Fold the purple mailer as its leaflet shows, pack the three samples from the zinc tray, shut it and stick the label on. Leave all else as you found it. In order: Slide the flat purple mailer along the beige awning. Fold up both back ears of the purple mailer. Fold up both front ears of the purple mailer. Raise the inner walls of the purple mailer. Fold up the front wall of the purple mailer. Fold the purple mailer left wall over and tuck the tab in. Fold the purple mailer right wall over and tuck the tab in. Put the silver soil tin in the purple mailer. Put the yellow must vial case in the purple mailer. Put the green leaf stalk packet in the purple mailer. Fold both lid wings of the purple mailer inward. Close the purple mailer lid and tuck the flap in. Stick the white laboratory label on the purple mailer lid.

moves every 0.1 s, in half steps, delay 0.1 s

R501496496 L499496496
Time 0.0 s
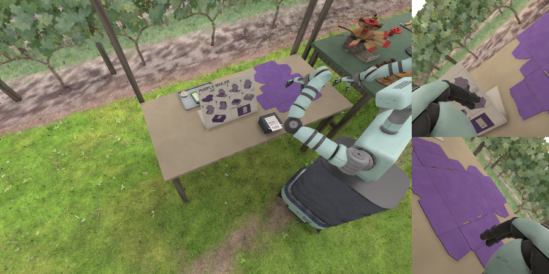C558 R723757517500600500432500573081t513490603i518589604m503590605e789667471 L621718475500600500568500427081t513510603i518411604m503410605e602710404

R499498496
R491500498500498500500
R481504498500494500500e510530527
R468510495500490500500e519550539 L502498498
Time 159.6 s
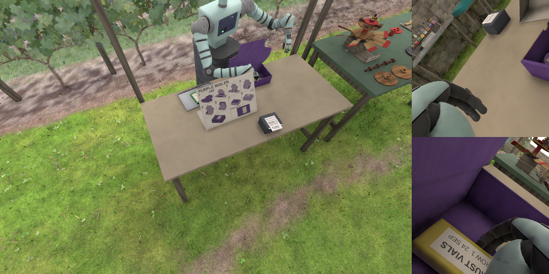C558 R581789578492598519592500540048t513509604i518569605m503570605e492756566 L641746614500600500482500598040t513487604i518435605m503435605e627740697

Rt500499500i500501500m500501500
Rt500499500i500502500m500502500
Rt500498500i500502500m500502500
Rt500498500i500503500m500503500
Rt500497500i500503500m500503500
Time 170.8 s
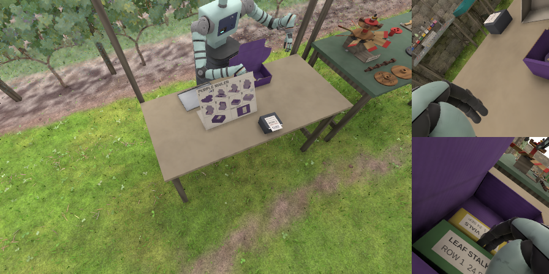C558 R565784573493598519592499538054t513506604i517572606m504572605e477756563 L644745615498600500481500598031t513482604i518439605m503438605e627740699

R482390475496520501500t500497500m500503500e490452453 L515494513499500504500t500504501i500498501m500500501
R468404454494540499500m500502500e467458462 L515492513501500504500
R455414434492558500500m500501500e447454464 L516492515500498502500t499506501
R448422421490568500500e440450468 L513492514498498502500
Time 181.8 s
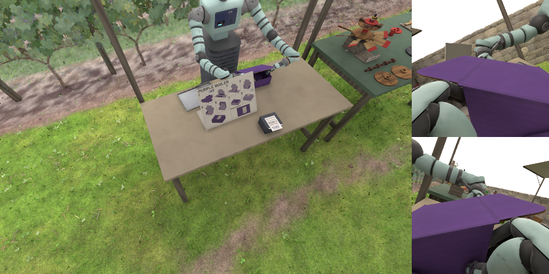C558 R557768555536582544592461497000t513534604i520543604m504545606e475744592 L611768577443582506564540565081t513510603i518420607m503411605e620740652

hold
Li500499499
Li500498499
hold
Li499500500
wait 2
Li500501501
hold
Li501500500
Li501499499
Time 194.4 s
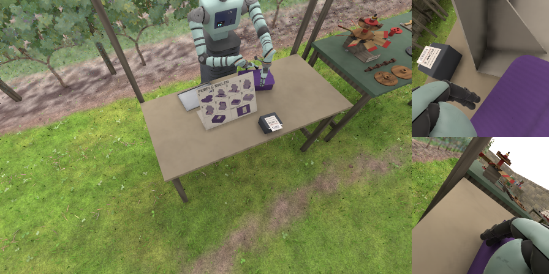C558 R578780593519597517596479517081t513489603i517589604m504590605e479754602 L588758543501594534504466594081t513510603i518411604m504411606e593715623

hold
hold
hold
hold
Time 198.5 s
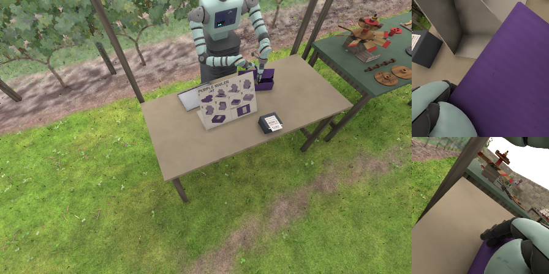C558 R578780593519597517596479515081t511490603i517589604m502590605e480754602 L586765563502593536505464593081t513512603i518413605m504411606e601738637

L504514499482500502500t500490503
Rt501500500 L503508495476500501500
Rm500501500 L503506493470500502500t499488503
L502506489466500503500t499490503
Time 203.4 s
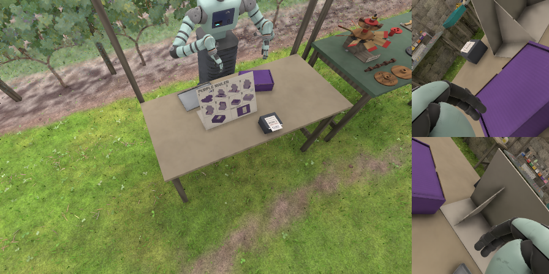C558 R506746560500600500560500420044t513511605i517567605m504568605e424731592 L595746596500600500488500599044t512489605i518433605m504433605e617749670

L496496501 B481462494
B478458494
B476454493
B474450492
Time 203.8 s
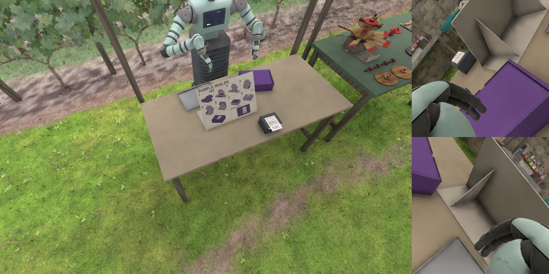C558 R486746562500600500559500419044t513511605i517567605m504568605e404731595 L575746596500600500489500599044t512489605i518433605m504433605e598749670

B472446492
B470443492
B469441491
B468439490
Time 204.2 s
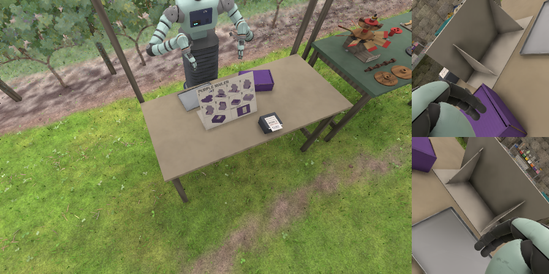C558 R457746565500600500557500418044t513511605i517567605m504568605e376731600 L546746597500600500492500600044t512489605i518433605m504433605e571749670

B468437490
B467436491
B467437491
B467437490
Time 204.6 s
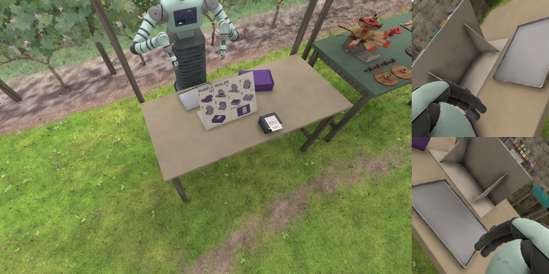C558 R422746570500600500554500416044t513511605i517567605m504568605e343731607 L512746599500600500495500600044t512489605i518433605m504433605e540749671

B467437490
B468439491
B470441491
B471444491
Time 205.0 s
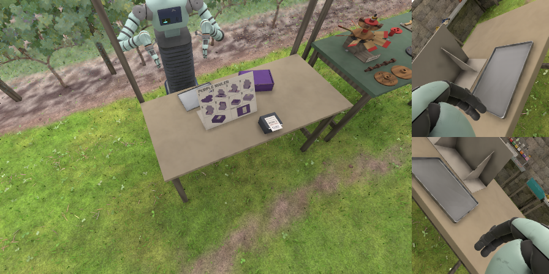C558 R387746575500600500552500415044t513511605i517567605m504568605e309731615 L478746602500600500498500600044t512489605i518433605m504433605e508749674

B472447492
B474450493
B476454493
B478458494
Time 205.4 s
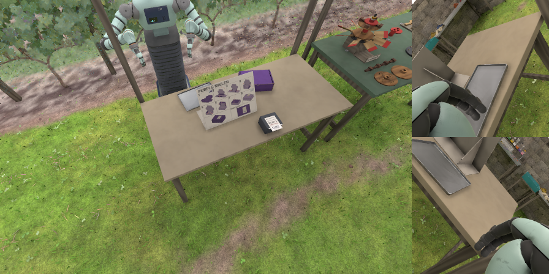C558 R358746581500600500550500413044t513511605i517567605m504568605e281731622 L450746606500600500500500600044t512489605i518433605m504433605e481749676

B481463494
B484468495
B487474496
B489480497
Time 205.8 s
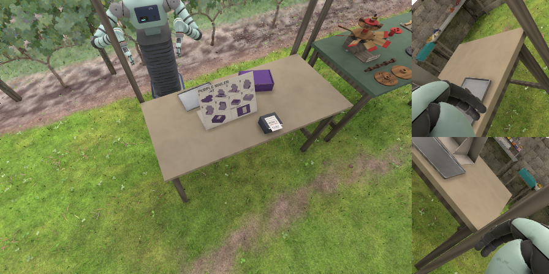C558 R337746586501600500548500412044t513511605i517567605m504568605e261731628 L429746608501600500502500600044t512489605i518433605m504433605e462749678

B492485498
B496491499
B499496499
B500495500
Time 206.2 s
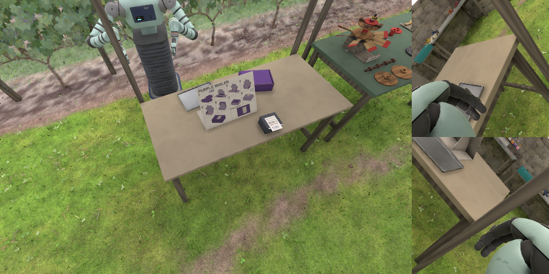C558 R328746588501600500548500412044t513511605i517567605m504568605e253731631 L421746610501600500503500600044t512489605i518433605m504433605e454749680

B502488500
B503478500
B504469500
B505462501
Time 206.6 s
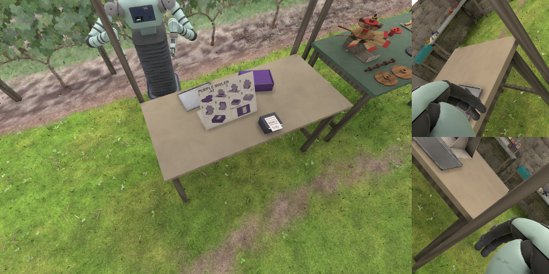C558 R325746586500600500548500412044t513511605i517567605m504568605e248731629 L418746608500600500503500600044t512489605i518433605m504433605e449749677

B507454501
B507448500
B508443500
B509439501
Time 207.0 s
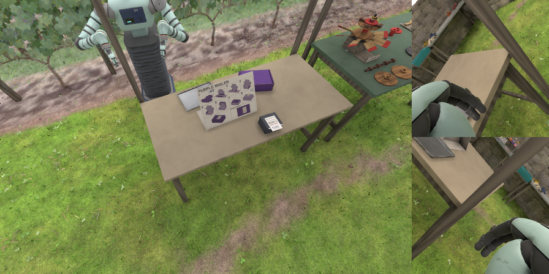C558 R306746578500600500548500412044t513511605i517567605m504568605e229731622 L398746601500600500503500600044t512489605i518433605m504433605e431749670

B509435501
B509433500
B509432500
B509431500
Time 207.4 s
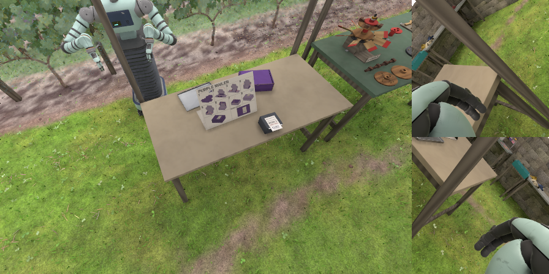C558 R279746568500600500548500412044t513511605i517567605m504568605e203731611 L372746590500600500502500600044t512489605i518433605m504433605e405749660

B509432501
B509435501
B509439500
B508443500
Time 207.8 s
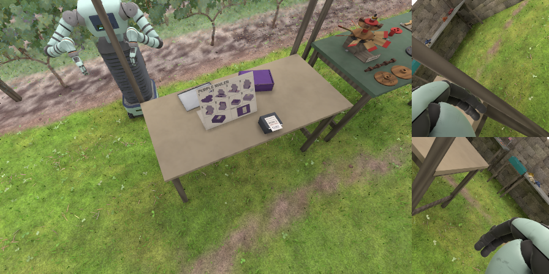C558 R251746557500600500548500412044t513511605i517567605m504568605e175731600 L344746579501600500502500600044t512489605i518433605m504433605e377749650

B507449501
B506455501
B505462500
B504470500
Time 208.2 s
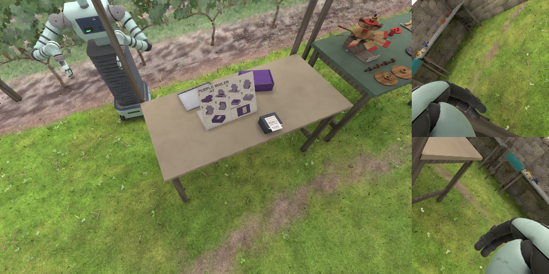C558 R230747548501600501548500412044t513511605i517567605m504568605e154731591 L322746571501600500502500600044t512489605i518433605m504433605e355749641

B503479500
B502487500
B501494500
B503496501
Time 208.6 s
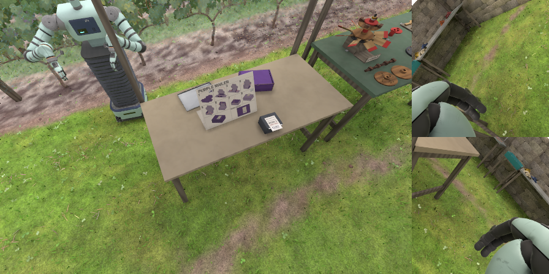C558 R220747544501600501548500412044t513511605i517567605m504568605e145731587 L312746567501600500502500600044t512489605i518433605m504433605e346749638

B507493504
B513488507
B518482509
B523477511
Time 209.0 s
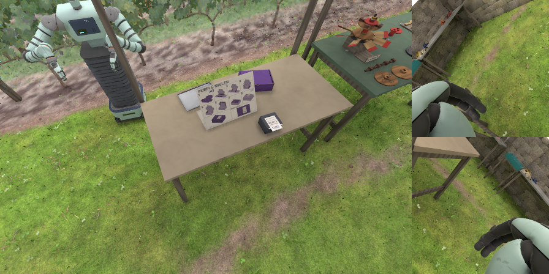C558 R220746541500600500549500413044t513511605i517567605m504568605e143731583 L313746565500600499501501600044t512489605i518433605m504433605e343749635

B527473513
B531468515
B535464517
B539461519
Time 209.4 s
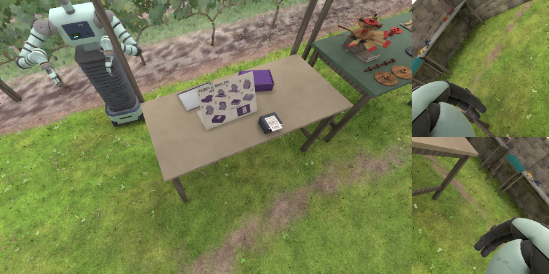C558 R216746526500600500552500415044t513511605i517567605m504568605e138731565 L307746553500600500497500600044t512489605i518433605m504433605e336749625

B543459520
B545456521
B547453523
B549452524
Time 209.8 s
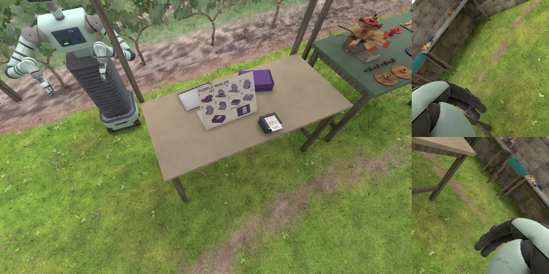C558 R212746502500600500558500418044t513511605i517567605m504568605e132731536 L302746535500600500491500600044t512489605i518433605m504433605e326749608

B550451524
B551451524
B551451524
B550451524
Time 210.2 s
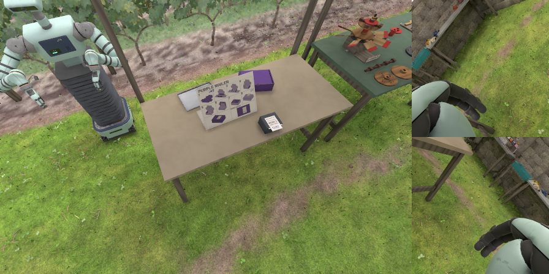C558 R209746474500600500563500423044t513511605i517567605m504568605e127731502 L296746513500600500484500599044t512489605i518433605m504433605e315749588

B549451523
B547453522
B545455522
B543458521
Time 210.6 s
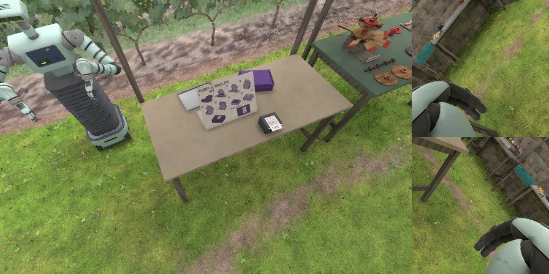C558 R208746445500600501569500427044t513511605i517567605m504568605e124731468 L292746491500600500477500597044t512489605i518433605m504433605e306749567

B540461519
B536464517
B532468516
B528472514
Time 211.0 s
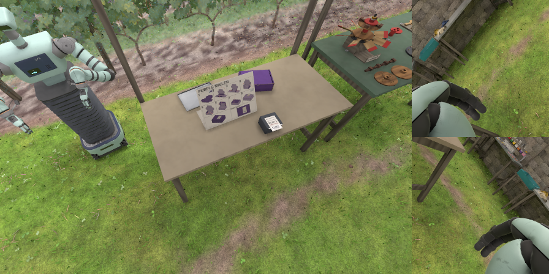C558 R209747422500600501573500432044t513511605i517567605m504568605e123731440 L290746473500600500471500596044t512489605i518433605m504433605e299749550

B524477511
B519481509
B514486507
B508491504
